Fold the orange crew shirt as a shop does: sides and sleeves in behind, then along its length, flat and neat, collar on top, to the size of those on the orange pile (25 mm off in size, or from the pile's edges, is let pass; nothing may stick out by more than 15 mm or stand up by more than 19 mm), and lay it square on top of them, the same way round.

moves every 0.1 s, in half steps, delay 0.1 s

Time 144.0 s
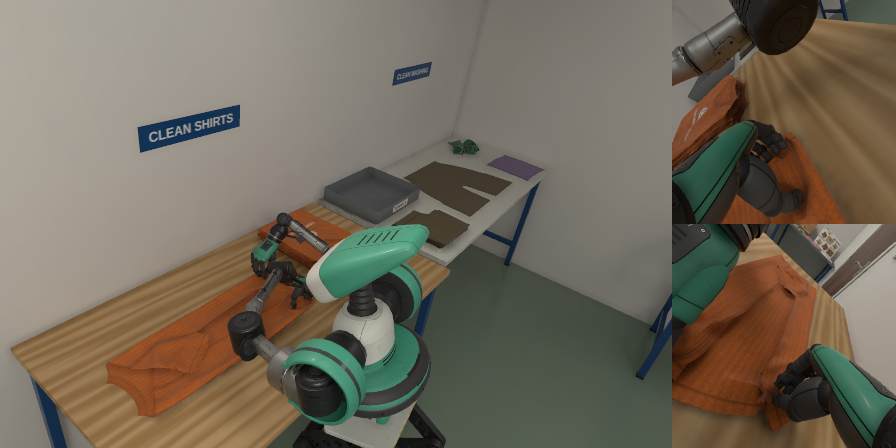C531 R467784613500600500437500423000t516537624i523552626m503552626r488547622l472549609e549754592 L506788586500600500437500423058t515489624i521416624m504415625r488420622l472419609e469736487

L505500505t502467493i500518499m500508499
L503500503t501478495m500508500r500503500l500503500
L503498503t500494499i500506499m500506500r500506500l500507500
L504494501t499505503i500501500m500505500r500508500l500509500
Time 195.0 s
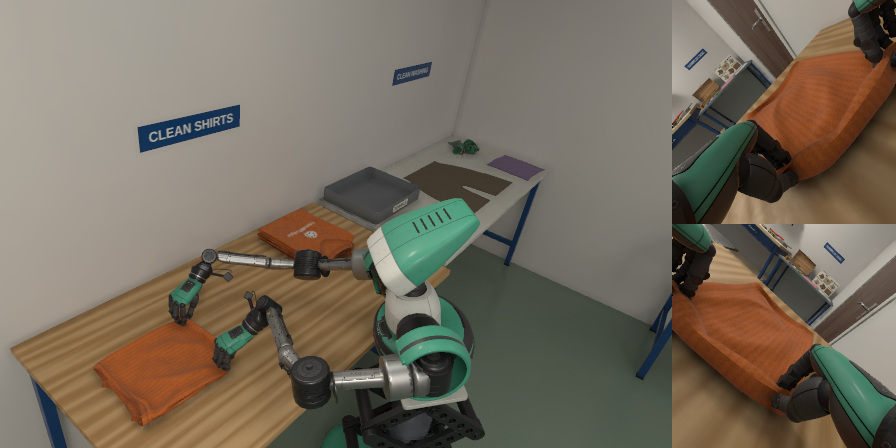C531 R411785545491598484452482414004t516533625i520553626m506553627r487548622l472549610e507745583 L450784509485598490585518550005t517469625i521448626m502448626r487452622l472451610e513732447

R500464500499500502500 L498464499t502465485i497522490e496478499
R499462498 L498462499497500503500e498476499
R501460498498498501500 L500460500e498476501
R501454498 L500456500498500501500
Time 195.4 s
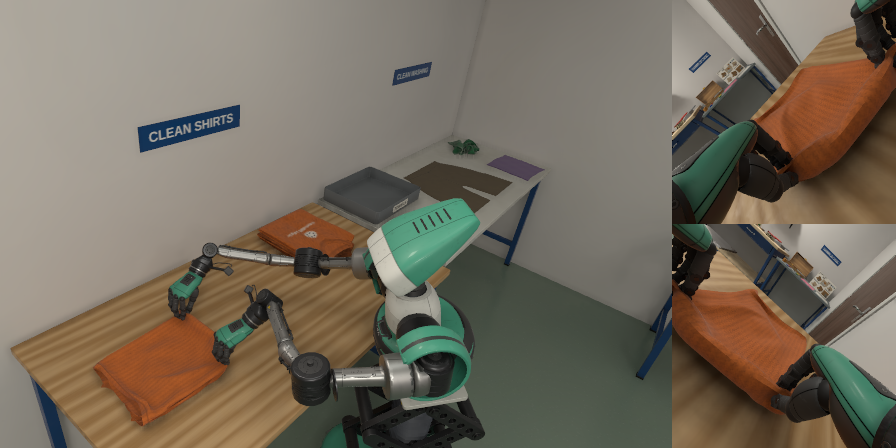C531 R410778545490598484452481415004t516533625i520553626m506553627r487548622l472549610e506744584 L449777509483598489584520550005t517469625i522449626m504449627r487452622l472451610e513728447

R500456500498500501500 L500456500498500501500t502464485m501512493
R499454498497500503500 L498454499
R501458498 L500456500498500501500
R500460500498500501500 L499460498
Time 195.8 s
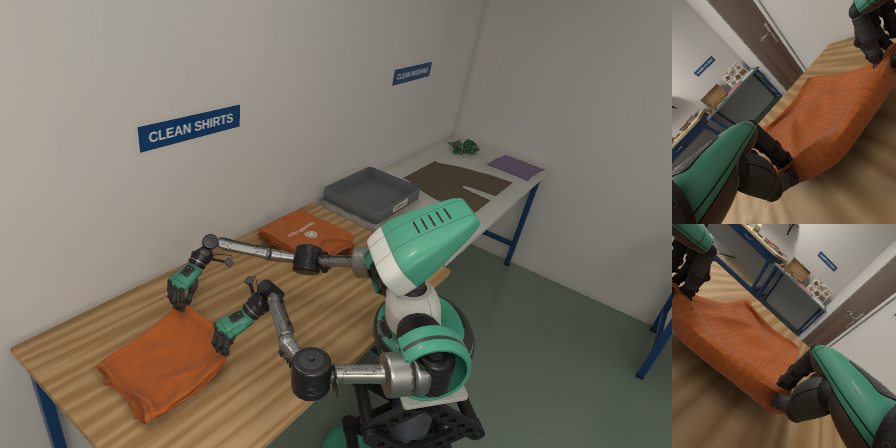C531 R410769544488598482453478415004t516533625i520553626m506553627r487548622l472549610e506741585 L449768509482598488584521550005t518469625i522449626m505449627r487452622l472451610e513724447

R500462500 L501462498499500502500
R500466500498500501500 L501466498499500502500
R501470498 L500470500498500501500
R500472500 L498474499498500501500
